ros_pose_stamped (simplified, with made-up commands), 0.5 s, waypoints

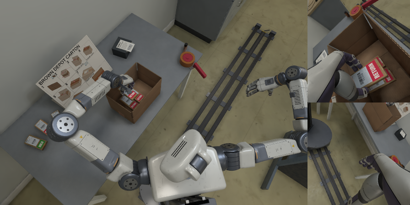R 379 -546 234, -4 -17 -98, 23 96 -17, 96, tips 15 -12 123, 21 106 124, 4 107 125, -12 107 122, -28 104 102. L 548 193 190, -11 11 -99, -67 72 15, 48, tips 15 -14 124, 24 -77 126, 6 -77 125, -10 -43 56, -22 -42 51. Base. Camera 8 160 1227, 39 -10 -92, -17 -98 3
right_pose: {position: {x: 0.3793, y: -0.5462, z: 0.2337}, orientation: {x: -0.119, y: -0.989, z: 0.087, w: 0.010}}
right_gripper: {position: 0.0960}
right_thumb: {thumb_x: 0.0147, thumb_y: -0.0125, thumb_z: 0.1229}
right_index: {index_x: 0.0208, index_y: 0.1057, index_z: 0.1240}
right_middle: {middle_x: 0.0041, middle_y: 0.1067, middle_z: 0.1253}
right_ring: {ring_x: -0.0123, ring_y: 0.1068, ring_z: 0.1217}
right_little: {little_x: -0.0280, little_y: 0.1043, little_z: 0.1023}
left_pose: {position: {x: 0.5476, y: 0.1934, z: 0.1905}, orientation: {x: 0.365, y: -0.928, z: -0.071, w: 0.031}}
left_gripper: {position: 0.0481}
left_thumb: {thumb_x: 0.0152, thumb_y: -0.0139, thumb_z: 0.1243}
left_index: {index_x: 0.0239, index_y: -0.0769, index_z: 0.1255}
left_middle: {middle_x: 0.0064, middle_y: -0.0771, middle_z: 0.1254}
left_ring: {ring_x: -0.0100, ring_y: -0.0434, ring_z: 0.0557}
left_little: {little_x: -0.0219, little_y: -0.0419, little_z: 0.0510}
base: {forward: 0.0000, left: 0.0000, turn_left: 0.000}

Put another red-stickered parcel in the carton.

right_pose: {position: {x: 0.3795, y: -0.5461, z: 0.2337}, orientation: {x: -0.119, y: -0.989, z: 0.087, w: 0.010}}
right_thumb: {thumb_x: 0.0147, thumb_y: -0.0126, thumb_z: 0.1233}
right_index: {index_x: 0.0207, index_y: 0.1061, index_z: 0.1246}
right_middle: {middle_x: 0.0040, middle_y: 0.1070, middle_z: 0.1253}
right_little: {little_x: -0.0286, little_y: 0.1042, little_z: 0.1025}
left_pose: {position: {x: 0.5472, y: 0.1938, z: 0.0808}, orientation: {x: 0.365, y: -0.928, z: -0.070, w: 0.028}}
left_gripper: {position: 0.0331}
left_thumb: {thumb_x: 0.0161, thumb_y: -0.0291, thumb_z: 0.1223}
left_index: {index_x: 0.0235, index_y: -0.0689, index_z: 0.1245}
left_middle: {middle_x: 0.0061, middle_y: -0.0689, middle_z: 0.1232}
left_ring: {ring_x: -0.0101, ring_y: -0.0437, ring_z: 0.0555}
left_little: {little_x: -0.0215, little_y: -0.0419, little_z: 0.0510}
